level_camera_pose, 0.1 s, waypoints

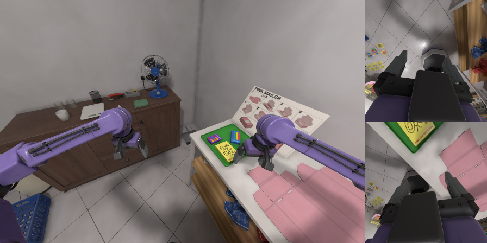R 281 460 295, 0 99 10, 100 0 -7, 94. L -217 460 334, 1 99 10, 100 0 -8, 94. Base. Head 4 39. Camera 627, 0 64 77, 100 0 0
R570615324500599510600500493094 L446615334501599510600500492094 B500500500 E500500

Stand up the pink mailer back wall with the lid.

L446615334501600509600500492094 B500500392
